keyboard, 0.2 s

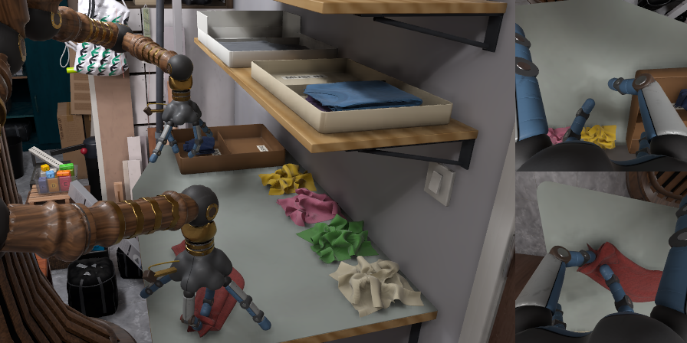R -102 733 849, 1 100 4, 33 -5 94, 18, tips 0 -28 178, 146 0 157, 0 9 177, -147 0 157. L -236 608 1520, 0 100 -1, -84 0 54, 44, tips 0 31 179, 145 0 159, 0 -32 179, -146 0 157. Camera 1552, 1 41 91, 100 -3 0

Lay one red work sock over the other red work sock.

R> r2 k1 thumb 0 4 0
